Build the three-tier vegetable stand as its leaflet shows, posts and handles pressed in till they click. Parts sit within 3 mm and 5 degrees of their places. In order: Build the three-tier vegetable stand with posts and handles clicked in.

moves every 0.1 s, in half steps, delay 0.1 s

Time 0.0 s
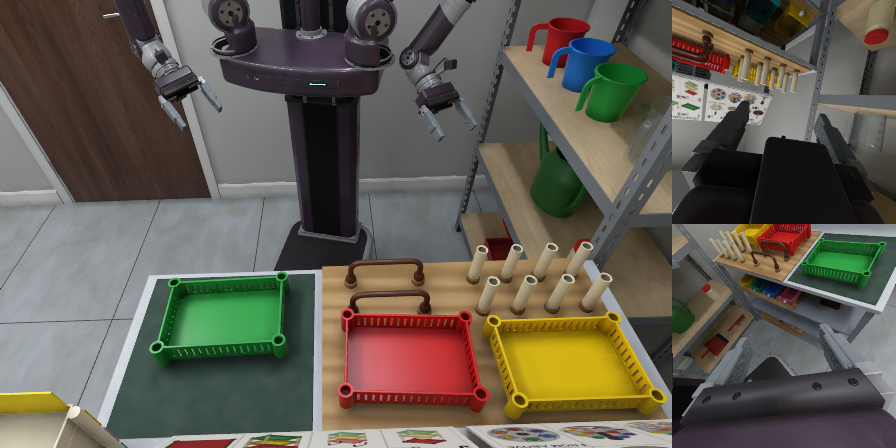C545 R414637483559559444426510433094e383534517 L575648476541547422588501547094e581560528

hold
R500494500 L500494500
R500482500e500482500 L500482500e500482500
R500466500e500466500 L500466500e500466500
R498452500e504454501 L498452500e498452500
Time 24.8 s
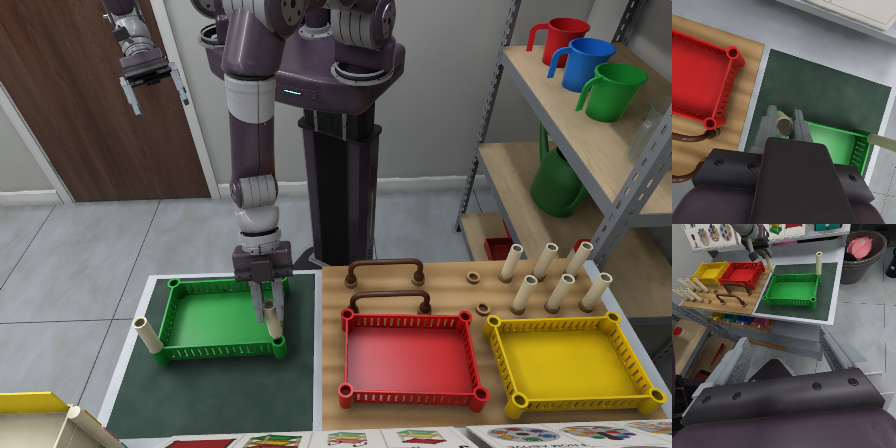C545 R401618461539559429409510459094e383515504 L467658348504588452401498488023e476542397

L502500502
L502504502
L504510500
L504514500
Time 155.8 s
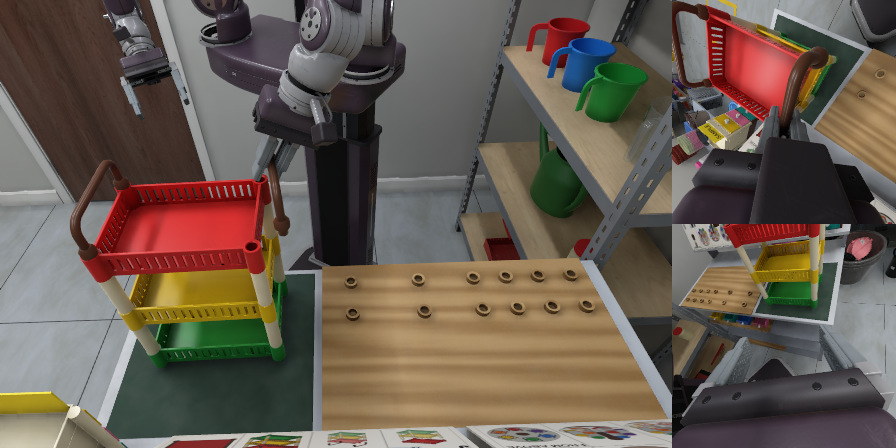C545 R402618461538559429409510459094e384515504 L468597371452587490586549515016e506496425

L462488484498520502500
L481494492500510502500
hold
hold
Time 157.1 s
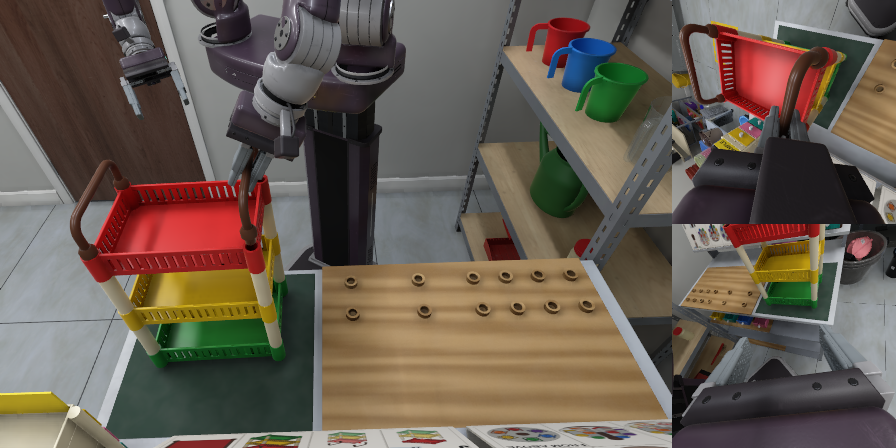C545 R402618461539559429409510459094e384515504 L461597368450587496587550504016e503500420

L500520502
L500520502
L502522502
L502522502498500500500
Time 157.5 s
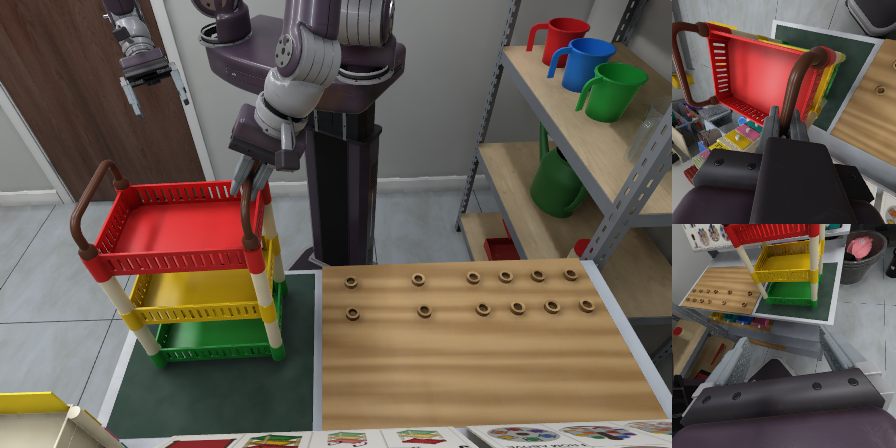C545 R402618461539559429409510459094e384515504 L461602368451587496587550504016e502502417

L502524502
L502524502
L502516502
L502506502
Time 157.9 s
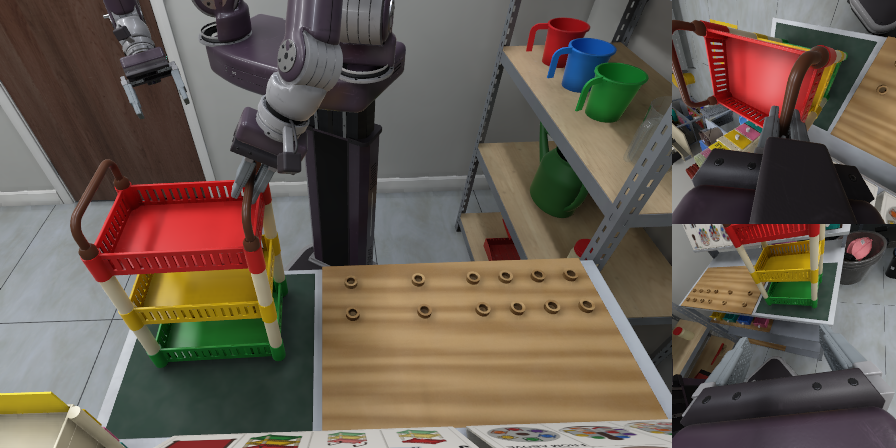C545 R402618462539558429409510459094e383515504 L461603368450586494586550503016e502502416

L500498502
L500490502
L502488504
hold
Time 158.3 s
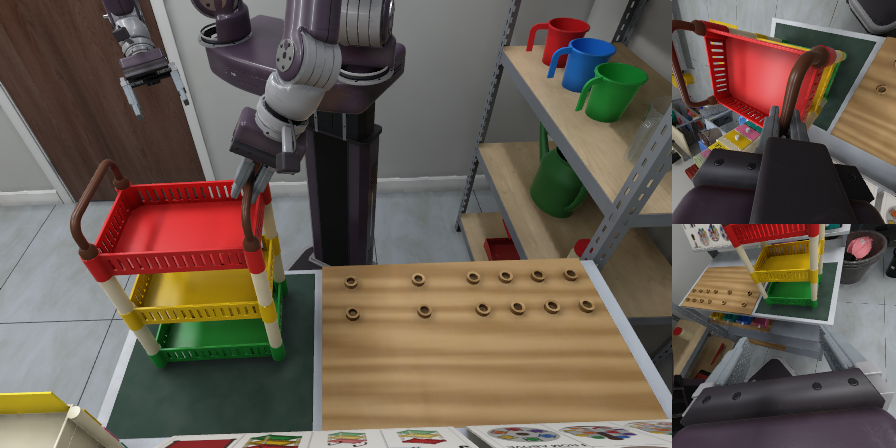C545 R401618461539559429409510459094e384515504 L461603368451587495587549503016e502502417

hold
L502496502
L502498502
L502508502
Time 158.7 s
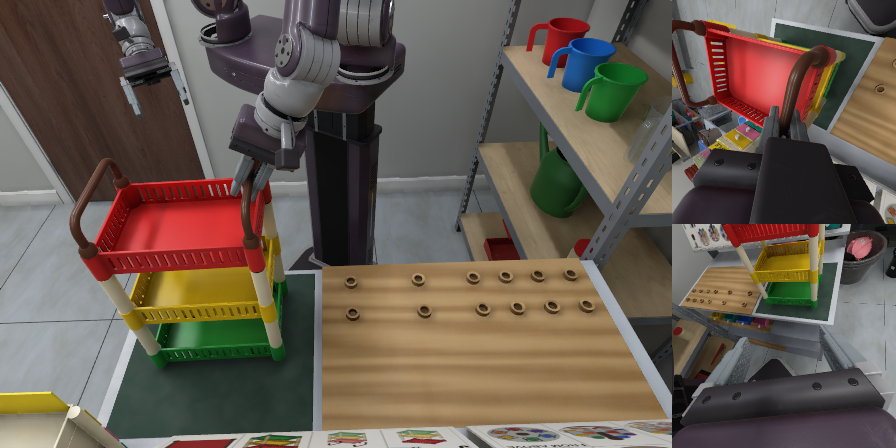C545 R402618461539559429409510459094e384515504 L461602368451587495587549503016e502501418

L502518502
L502520502
L502524502
L502514502
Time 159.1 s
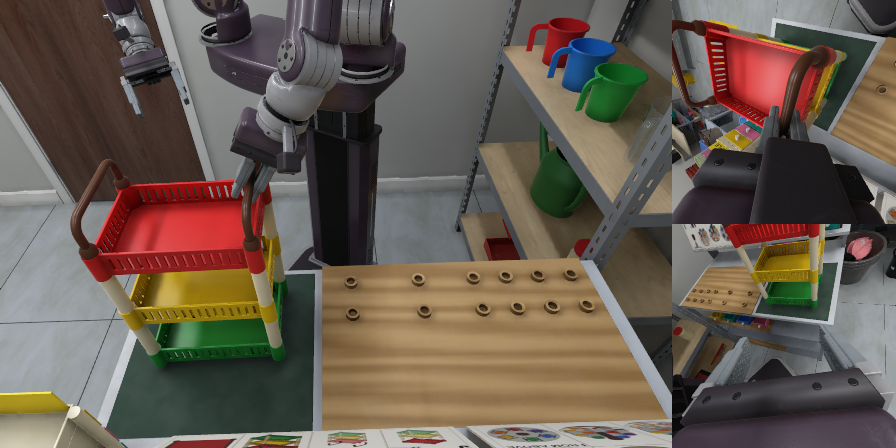C545 R402617462539558429409510459094e383515504 L461603368450587495587550503016e502502416

L502504502502502500526
L500500500
L500496500
hold
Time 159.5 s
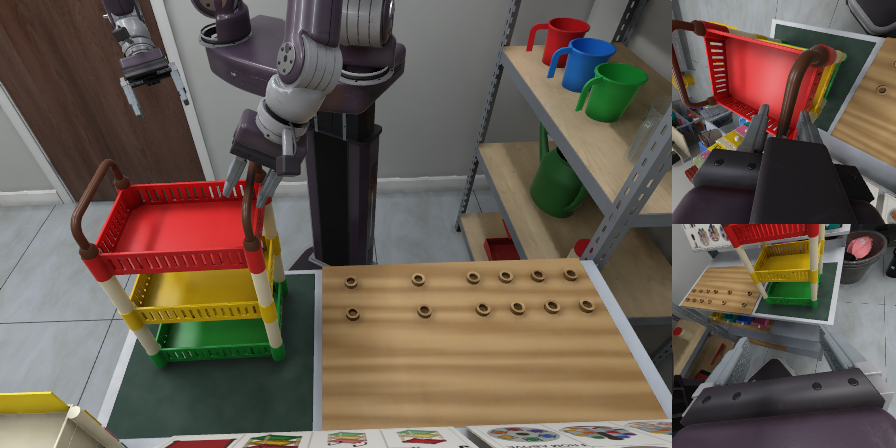C545 R402618461539559429409510459094e384515504 L461604368450587496587550503042e502502416

hold
L502496504
hold
hold
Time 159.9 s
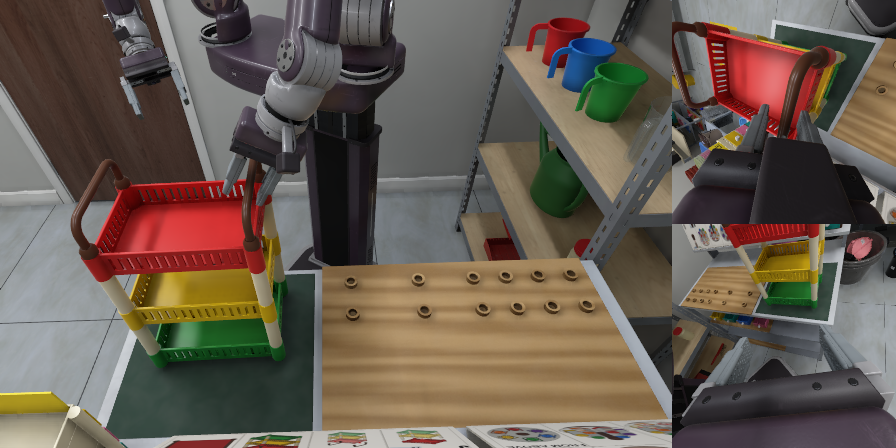C545 R402618461539559429409510459094e384515504 L461603368450587496587550503042e502502416

hold
hold
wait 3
L502498504
hold
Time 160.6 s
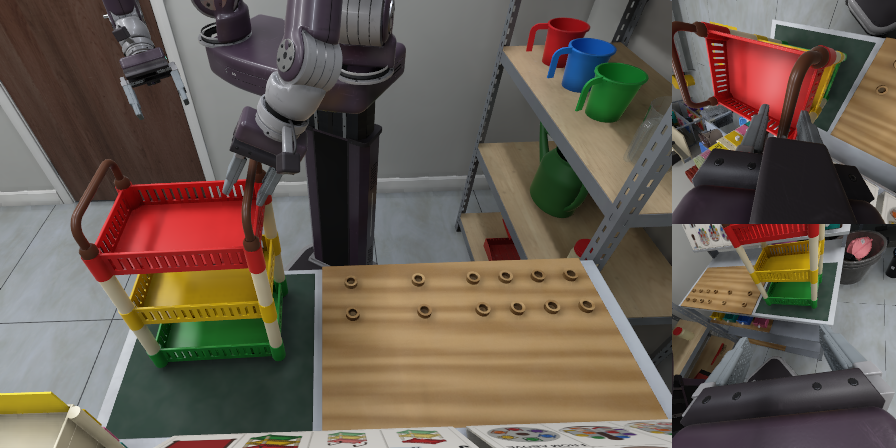C545 R402618461539559429409510459094e384515504 L461603368450587496587550503042e502502416

hold
hold
L512480503
L525460503
L541442505
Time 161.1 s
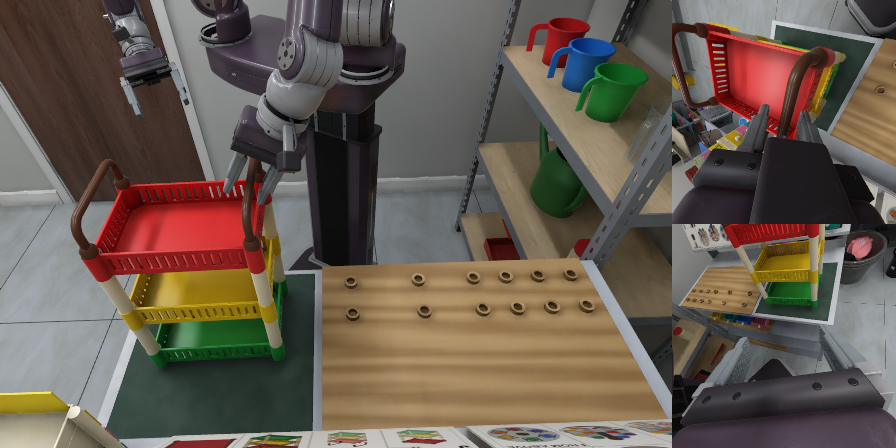C545 R401618461539559429409510459094e384515504 L462601369450587496587550503042e503501418

L557436507
L575448505
L583466505
L575482503
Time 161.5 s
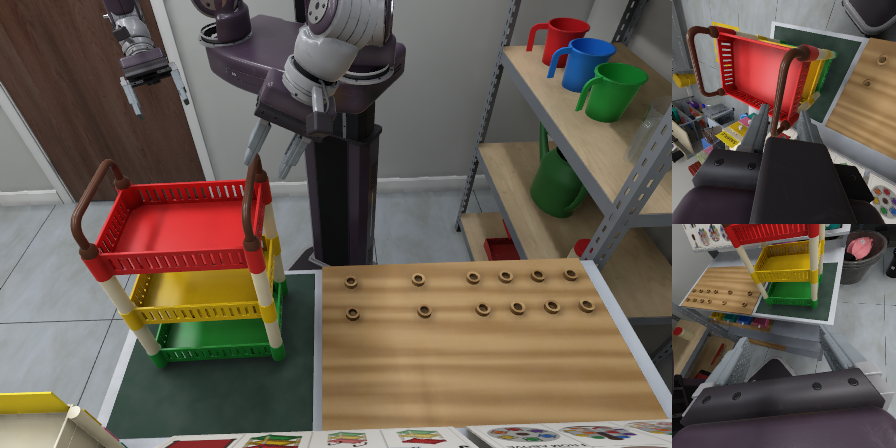C545 R402618461539558429409510459094e384515504 L474589369450586495586550503042e509496426

L555490502
L530494501
hold
L500500502500500498500
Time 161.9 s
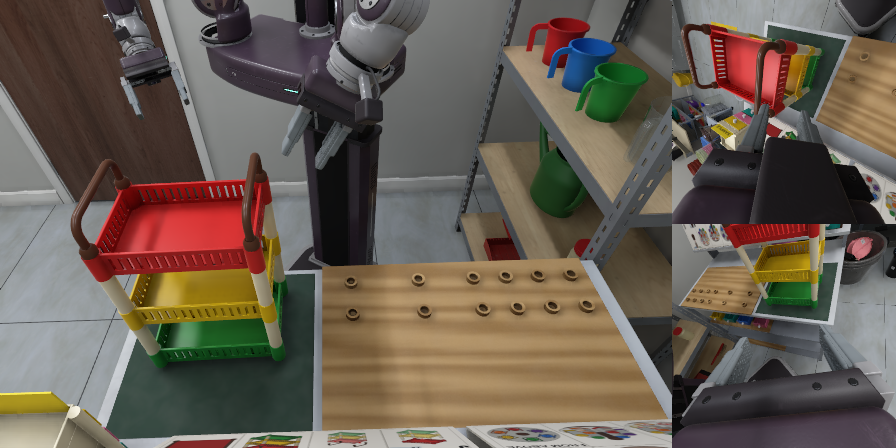C545 R402618461539559429409510459094e384515504 L486587370450586495586550503042e513495428

L500500502
hold
hold
hold
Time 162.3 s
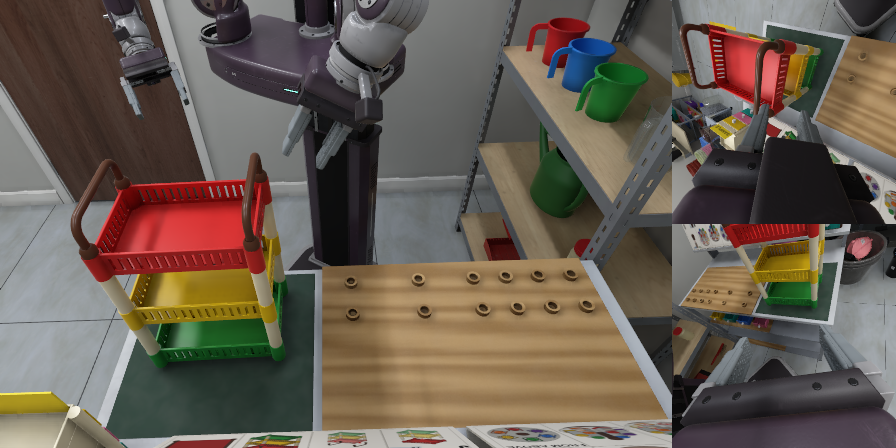C545 R402618461539559429409510459094e384515504 L486587370451587495587550503042e513495428

hold
hold
hold
hold
